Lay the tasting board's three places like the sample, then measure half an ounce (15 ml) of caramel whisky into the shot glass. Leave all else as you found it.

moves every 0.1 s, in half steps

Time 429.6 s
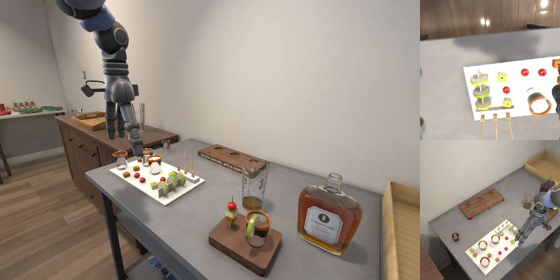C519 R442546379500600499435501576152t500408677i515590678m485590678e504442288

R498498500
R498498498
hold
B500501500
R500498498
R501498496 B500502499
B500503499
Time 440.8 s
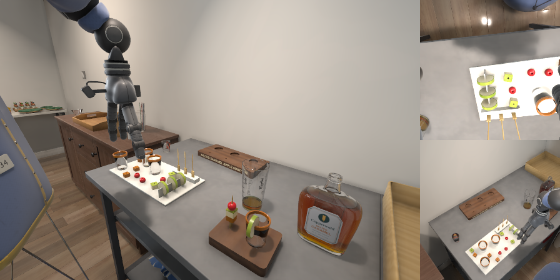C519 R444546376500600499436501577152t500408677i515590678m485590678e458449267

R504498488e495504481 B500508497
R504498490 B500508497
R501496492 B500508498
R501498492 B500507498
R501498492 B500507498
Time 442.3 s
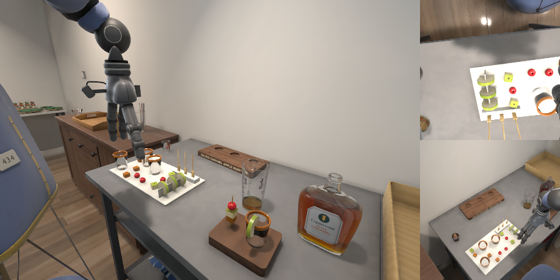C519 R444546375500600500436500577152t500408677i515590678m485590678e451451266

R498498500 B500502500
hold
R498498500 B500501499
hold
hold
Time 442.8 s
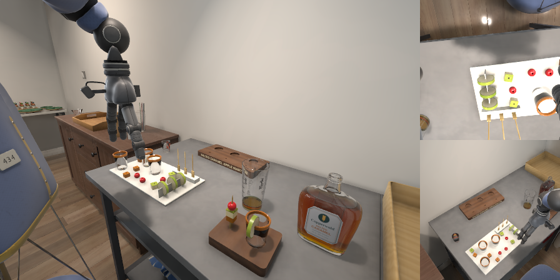C519 R444546375500600500436500577152t500408677i515590678m485590678e451452266

hold
R503502517500492500500t500506500i500494500m500494500e495488507
R511508532500484500500t500512500i500488500m500488500e486470524
R518512550500474500500t500511500i500489500m500489500e481456542
R525516559500468500500t500509499i500490499m500490499e492466553
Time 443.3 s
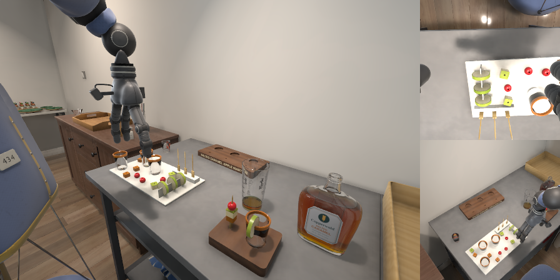C519 R447548381500600500428500569138t500419677i515579679m485579679e448445272

R528518563500464498500t500507499i500490499m500490499e511484558
R528520563500464498500t500506500i500489500m500489500e523498558
R528518563502464498500t500506500i500488500m500488500e527502559
R528518563502464498500t500507500i500488500m500488500e527504559
R528518565502464498500t500508500i500488500m500488500e525506561
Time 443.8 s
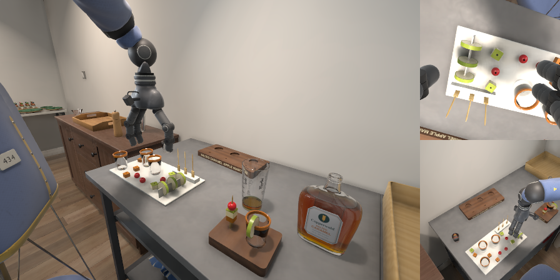C519 R455554397500600499410500543110t500429677i515562678m485562678e453442290

R528520567500464498500t500508500i500488500m500488500e523506562
R528520565500464500500t500508500i500488500m500488500e521508562
R528518565502462500500t500509500i500488500m500488500e519508560
R528518565502462498500t500510500i500488500m500488500
R528518563502464498500t500510500i500488500m500488500e527520559
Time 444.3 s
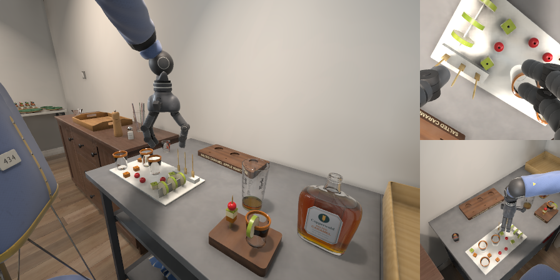C519 R463559414499600499400499510080t500443677i515544678m485544678e457443308

R526518563500466498500t500509500i500488500m500488500e529524559
R525518559500468498500t500511500i500488500m500488500e521520556
R519514548502474498500t500512500i500488500m500488500e510510542
R511508532502482498500t500512500i500488500m500488500e506506527
R504502515t500512500i500490500m500490500
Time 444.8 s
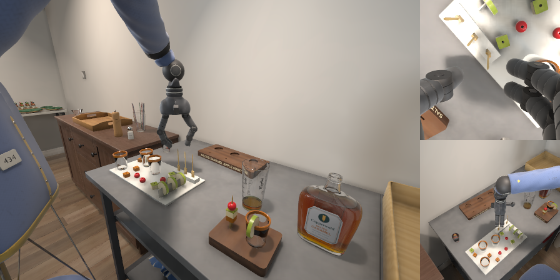C519 R470564427500600499401499484045t500459677i515526678m485526678e461446321

Rt500512500i500495500m500495500
Rt500512500i500496500m500496500
Rt500512500
Rt500505498i500494498m500494498
Rt500503500i500499500m500499500
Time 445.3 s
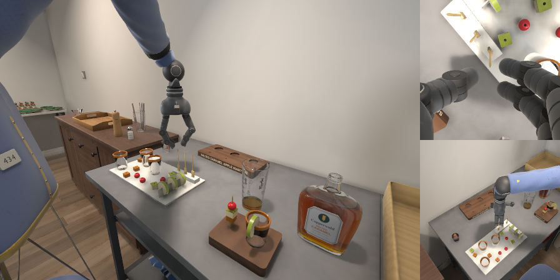C519 R470564428500600500401500483020t500476676i515519678m485519678e462446321

R498496502t500505499i500497499m500497499
R495494503t500513496i500492497m500492497
Rt500501500i500499500m500499500
Ri500504501m500504501
hold
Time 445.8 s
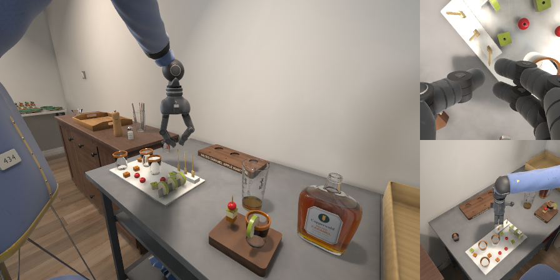C519 R470564428500600500401500483012t500481675i515516677m485516677e461446321

Rt500498501i500504501m500504501
R498514500
R498544500500498500500
R498568500
R498576500e530540515
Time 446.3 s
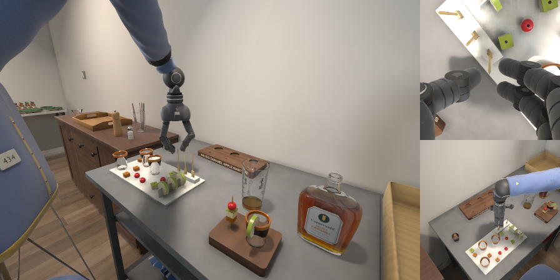C519 R470572428500600500402500483018t500479676i515519678m485519678e465451323

R496572499e526536514
R494562499
R496550499
R498536500
R498522502
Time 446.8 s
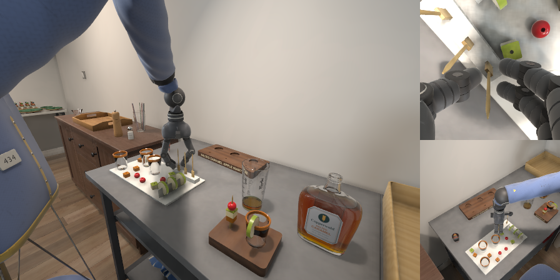C519 R470588428500600500402500483018t500479676i515519678m485519678e471459326

R498508502
hold
hold
Rt500504500i500496500m500496500
hold
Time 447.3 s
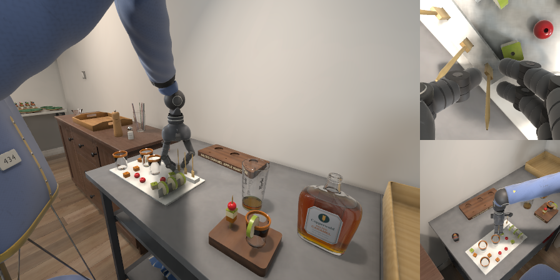C519 R470589428500600500402500483017t500480676i515519678m485519678e471459326

Rt500504500i500496500m500496500
Rt500504500i500496500m500496500
Rt500504500i500496500m500496500
Rt500504500i500496500m500496500
Rt500504500i500496500m500496500
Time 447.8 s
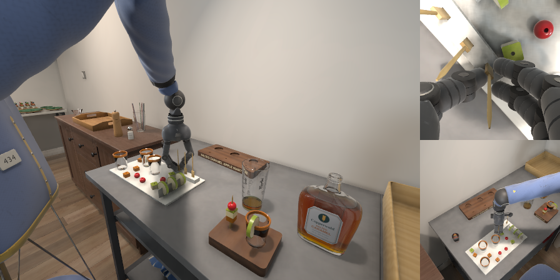C519 R470589428500600500402500483004t500486676i515512678m485512678e471459326

Rt500504500i500496500m500496500
Rt500504500i500495500m500495500
Rt500501499i500499499m500499499
Rt500503498i500498499m500498499
Rt500502499i500499499m500500499
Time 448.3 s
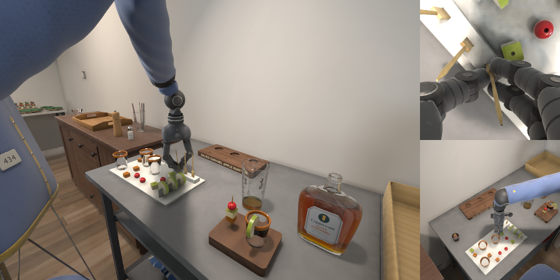C519 R470589428500600500402500483000t500490676i515509678m485508677e471459326

Rm500499500
hold
Rt500502499i500498499
R498488502
R498472502
R500458502
R504454501e485478494
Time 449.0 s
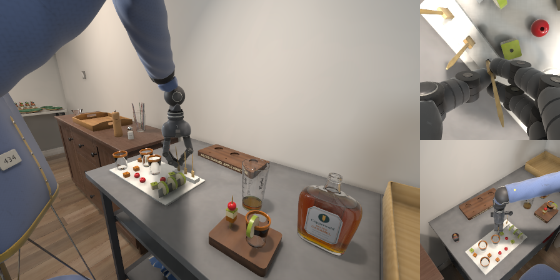C519 R470584428500600500402500483000t500491676i515509677m485507677e470457325

R523460506498502500500e488482500
R551468512498504502500e494492509
R574476518497506504500e501502518
R592482521498508502500e504508527
R600488520498508502500e506512537
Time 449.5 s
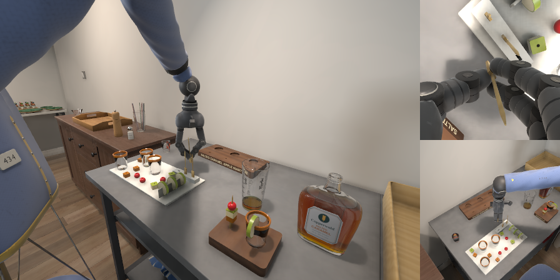C519 R485577431498600499401498487000t500491676i515509677m485507677e468455328

R602488520496508501500
R602488522496508499500t500503499i500497499m500499499
R602488522498508500500i500496499
R602488522498506500500t500504498m500498499
R604488521498506500500t500504498i500495498e501520573
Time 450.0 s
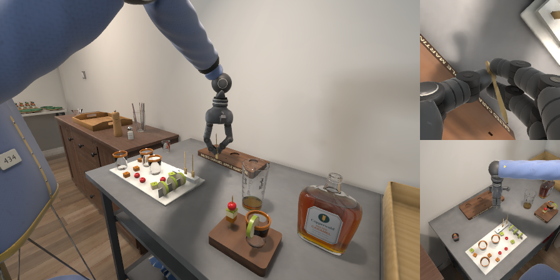C519 R512574436495600497400495493000t500491675i515509678m485506676e470459341

R604488523496508499500t500505498i500495498m500497499e497522583
R602488522496508499500e498530591
R592500521498506500500e502540587
R574516516498506500500
R547532510i500494498
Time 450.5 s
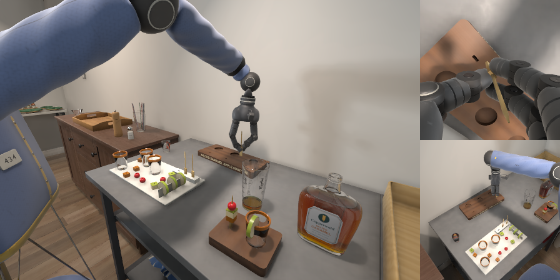C519 R538574441492600495400492500000t500492675i515508677m485505676e469466361

R519540505
R504534501
R498516500t500502499i500496498m500500501
Rt500501500i500498499m500501501
hold
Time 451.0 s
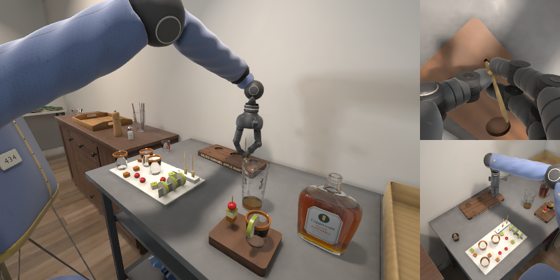C519 R541581441493600494400493500000t500491676i515508678m485506677e471471363

Rt500501500
R498502502
R497510504
R497514504
R497516504
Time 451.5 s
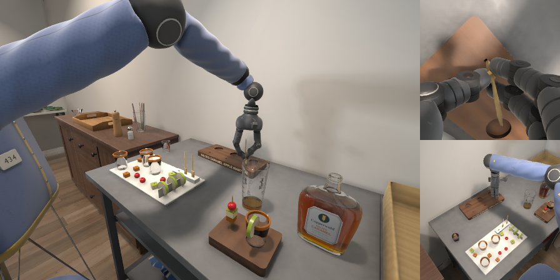C519 R541583441493600494400493500000t500491676i515509678m485506677e472472363

R497512504
hold
hold
hold
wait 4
R500498502
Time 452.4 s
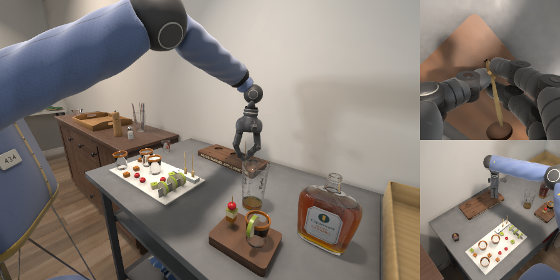C519 R541585442493600495400493500000t500491676i515509678m485506677e473473363

R502498502
hold
hold
hold
R496498499
R496500499
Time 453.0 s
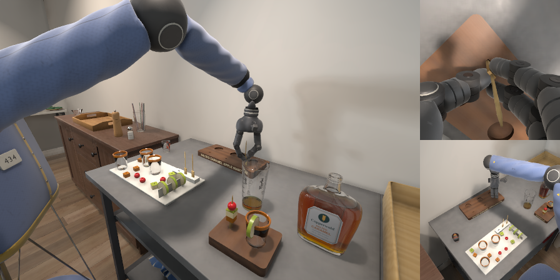C519 R541585442493600495400493500000t500491676i515509678m485506677e473473364

R498502502
R498502502
R498502502
R496502499
hold
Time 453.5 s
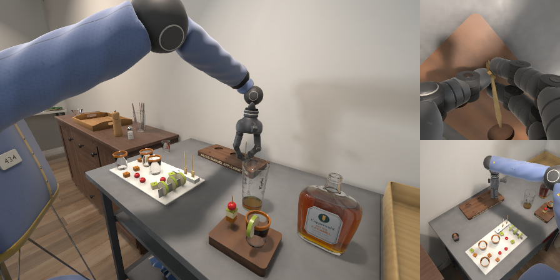C519 R541586442493600494400493500000t500491676i515509678m485506677e473474364

hold
hold
R498504502
R498512502
R498516500
R498512500
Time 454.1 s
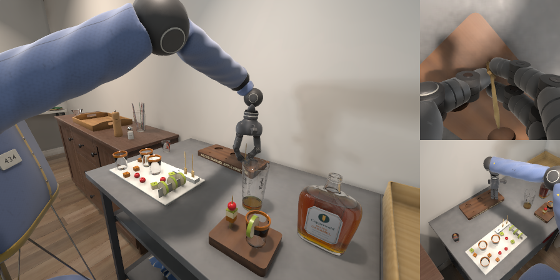C519 R541589442493600494400493500000t500491676i515509678m485506677e474475363

R498506500t500501500i500499500
Rt500499500i500501500m500501500
Rt500497500i500502500m500503500
Rt500496500i500504500m500504500
Rt500495500i500505500m500505500
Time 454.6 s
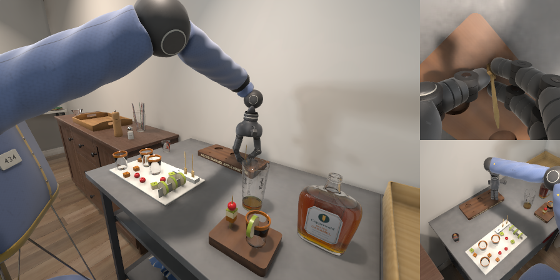C519 R541590442493600494400493500000t500488676i515511678m485508677e474476363

Rt500493500i500508500m500509500
Rt500493500m500508500
Rt500493501m500506501
Rm500503501
Rt500496501
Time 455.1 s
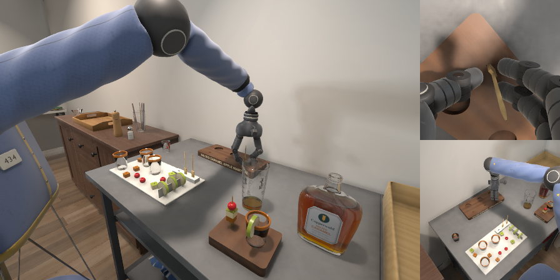C519 R541590442493600495400493500016t500480676i515518678m485518678e474476363

hold
hold
hold
Rt500499500
R498496502
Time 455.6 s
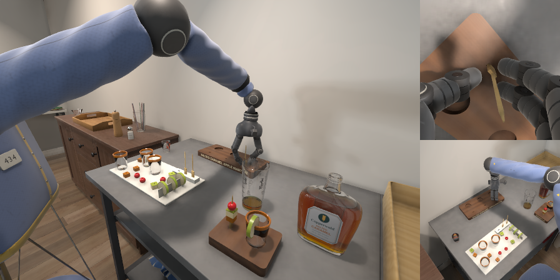C519 R541590442493600495400493500017t500479676i515518678m485518678e474476363

R498476502
R496452501t500501500
R496432501
R496426501t500502500
R496426501
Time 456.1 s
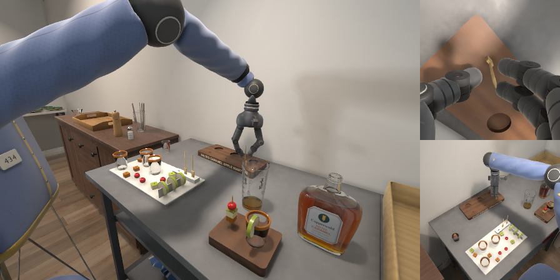C519 R541578442493600495400493500017t500479676i515518678m485518678e471470364

R494428501t500499500i500501500m500502500
R479426495500498500500t500499500e473460506
R459428487500496498500
R433440477500494498500
R409462471502494498500
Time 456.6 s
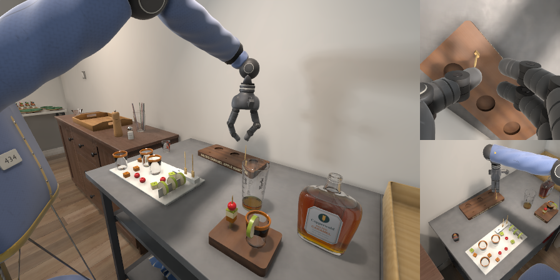C519 R533560439495600495400495498018t500479676i515519678m485520678e464457358

R400482468502494498500
R396494467502492498500e498470413
R394502469502492500500e498478421
R393506471502492500500e500486423
R396512469502492498500e503494428
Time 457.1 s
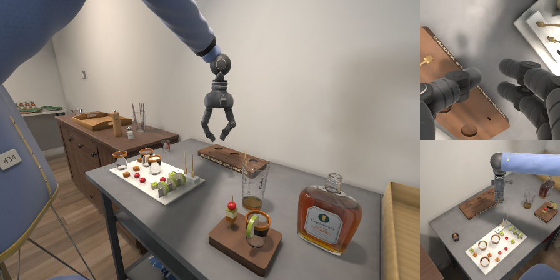C519 R507559431498600497400498491018t500479676i515519678m485520678e463448334

R396514469502492498500e501496431
R396514467502492500500e502500438
R400516468502492500500e503502444
R415514474502494500500e503504454
R434512481502496500500e503504468
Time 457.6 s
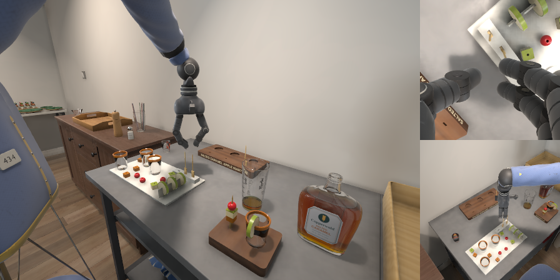C519 R482563423501600499401501484018t500479676i515519678m485520678e462447318

R463506492
R484500497500498502500
R496498501
hold
R498502502
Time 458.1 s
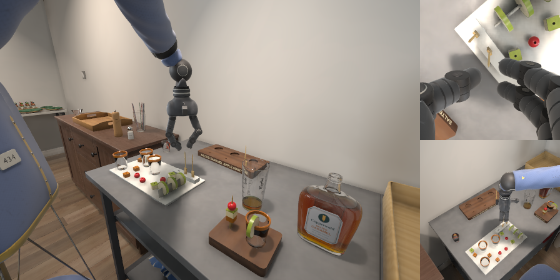C519 R477564421500600500402500483018t500479676i515519678m485520678e462447316

R498526502
R498554502
R498572500
R500576500e531540509
R498568502e527536510
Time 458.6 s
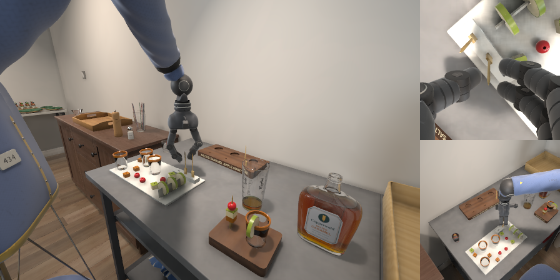C519 R477578421500600500402500483018t500479676i515519678m485520678e468454318

R496556501e523532510
R496542501
R498530500
R498516500
hold
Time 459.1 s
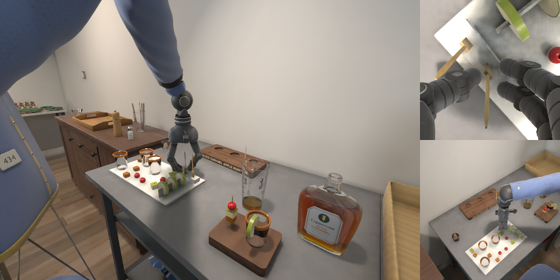C519 R477589421500600500402500483018t500479676i515519678m485520678e472460320

R498498502
R498498502t500503500i500497500m500497500
Rt500505500i500496500m500495500
Ri500496500
Rt500505500i500496500m500495500
Rt500505500i500496500m500495500
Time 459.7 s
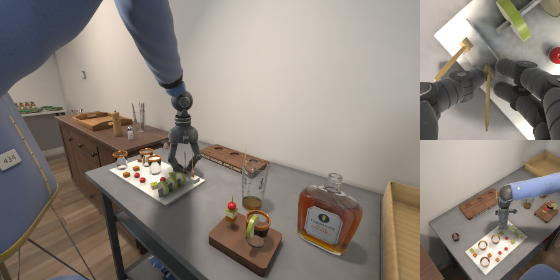C519 R477589421500600500402500483009t500484676i515515678m485515678e472460320

Rt500505500i500496500m500495500
Rt500505500i500496500m500495500
Rt500505500i500495500m500495500
Rt500501500i500495500
Rt500501499i500500499m500499499
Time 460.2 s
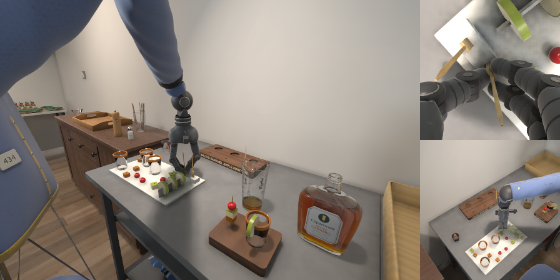C519 R477589421500600500402500483000t500490677i515509678m485508678e472460320

Rt500504498i500499499m500498499
Rt500504498i500500499m500499499
Ri500499500
R498496502
R498482502
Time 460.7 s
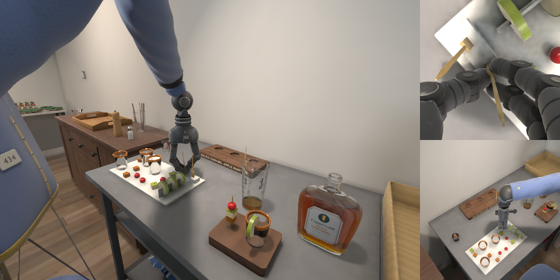C519 R477589421500600500402500483000t500491676i515509678m485506677e472460320

R498464502i500498499
R500454502
R505456507
R523462524500502502500e491486519
R542470543497506504500t500502500e495492544
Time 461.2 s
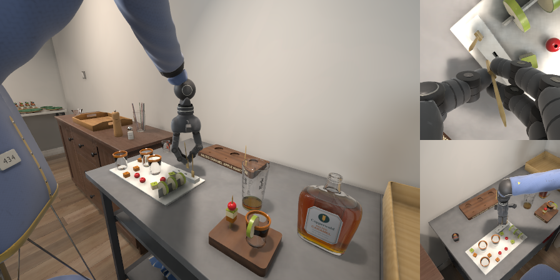C519 R481579424499600500401499484000t500491676i515509678m485507677e469455320

R560480558497508504500e502504565
R570488568496510501500e504514578
R576490571496510501500t500502499i500497499m500499500e503516585
R576488571498508502500t500503499e500518591
R576488571498508502500t500504498i500496498m500498499e499522593
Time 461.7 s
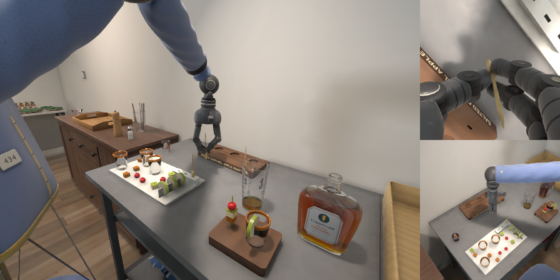C519 R500576442495600497400495492000t500492676i515510678m485507677e468457341

R576490571498510502500i500495498m500497499e496526601
R576490571498510500500t500505498i500494498
R574492570498508500500t500505498m500496499
R562508558498508500500
R545524546498506500500i500494498
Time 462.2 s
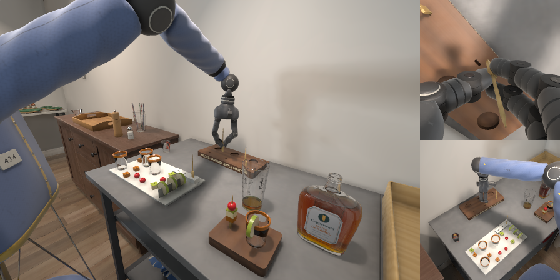C519 R519576459492600495400492500000t500492676i515509678m485505677e466465367

R526538524t500506498
R509540509
R498528500t500505498
Rt500502499i500496498m500499499
hold
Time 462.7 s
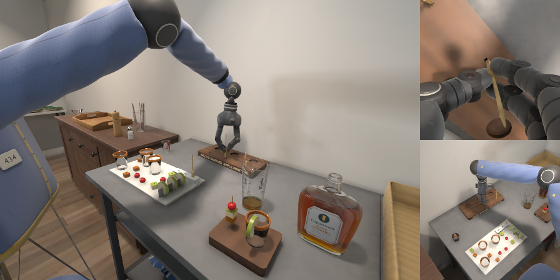C519 R522583461493600495400493501000t500492676i515509678m485505677e468471372

Ri500496499
Rm500499500
R500504502
R502510502
R500510502
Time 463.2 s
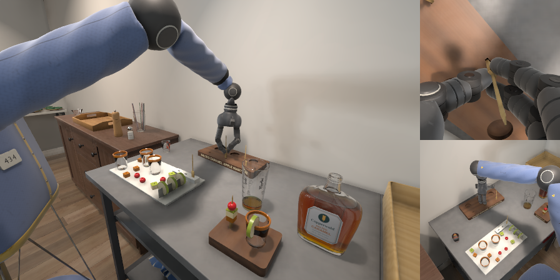C519 R522584461493600495400493501000t500492676i515509678m485506677e468472372

R498502502
hold
R498496502
hold
hold
R498496500
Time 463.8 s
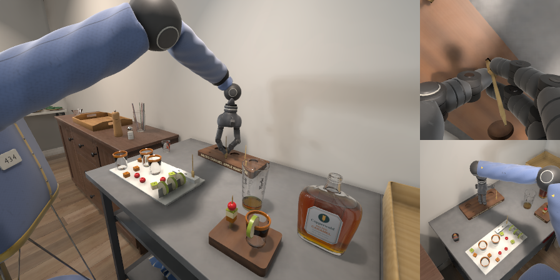C519 R522585461493600495400493501000t500492676i515509678m485506677e468472372

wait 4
R496498499
hold
hold
hold
R498498502
R498500502
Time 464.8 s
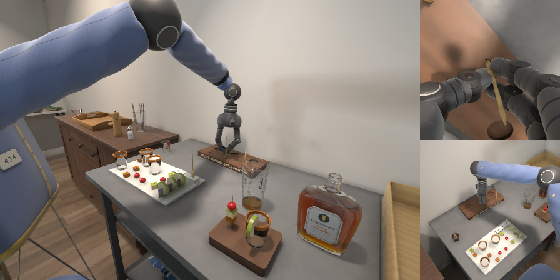C519 R522584461493600495400493501000t500492676i515509678m485506677e469472372

R498502502
hold
R496502499
R496504499
hold
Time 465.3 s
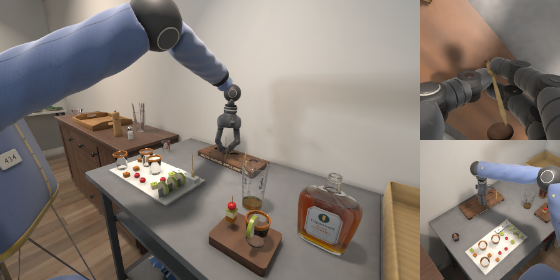C519 R522586461493600495400493500000t500492676i515509678m485506677e469473372

hold
R498496502
hold
R498498502
R498504500
R498510500
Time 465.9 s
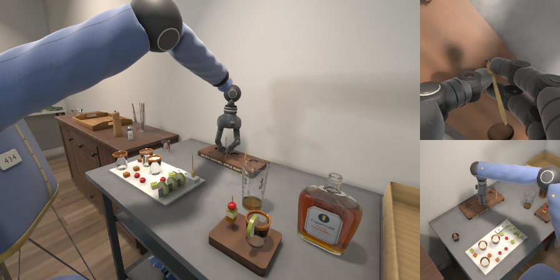C519 R522586461493600495400493501000t500492676i515509678m485506677e469473372

R498514502
R498512502t500501500i500497499m500499500
R496508501i500499500m500499500
Rt500499500i500501500m500501500
R498498500t500498500i500502500m500503500
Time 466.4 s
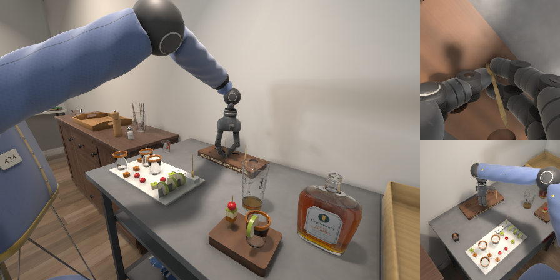C519 R522589461493600495400493501000t500491677i515510678m485506678e470475372

Rt500497500i500504500m500504500
Rt500496500i500505500m500505500
Rt500491500i500508500m500510500
Ri500506500
hold
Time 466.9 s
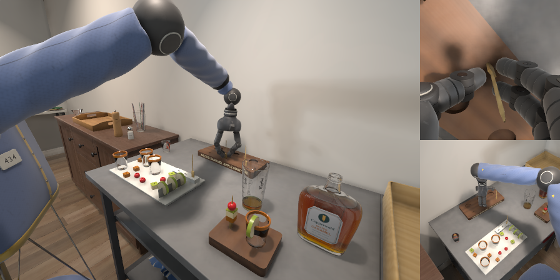C519 R522589461493600495400493501012t500482677i515517678m485515677e470475372

hold
hold
hold
hold
R498472502
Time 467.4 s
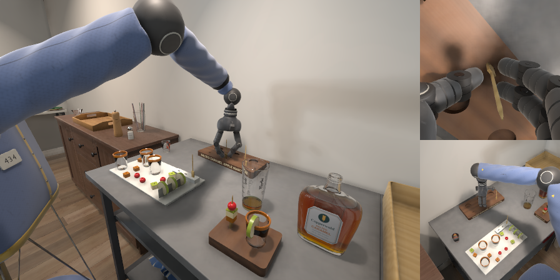C519 R522589461493600495400493501015t500480677i515519678m485518678e470475372

R498446502
R496430501e473466514
R496428499
R496428499
R491428494t500499500i500501500m500502501
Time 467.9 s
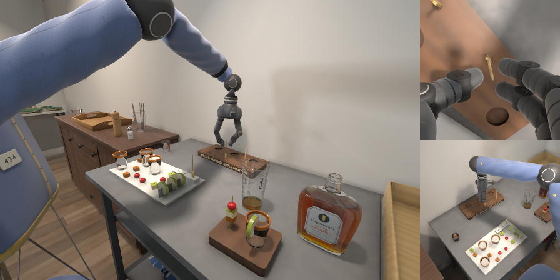C519 R522573461493600495400493500015t500480677i515519678m485518678e464466372

R477436476500498500500
R461448455500494498500t500499500
R446466433502494498500
R436482421502494498500
R432494416502492498500
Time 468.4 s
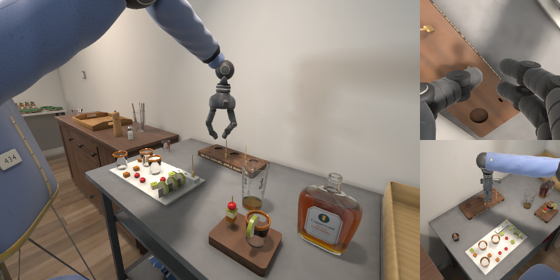C519 R511562448495600496400495497018t500479677i515519678m485519678e463454353

R430498418503488496500e505474389
R430502418503488496500e501478393
R430502416502490498500e500486397
R430504416502492500500e500494399
R436504421502492498500e497496404
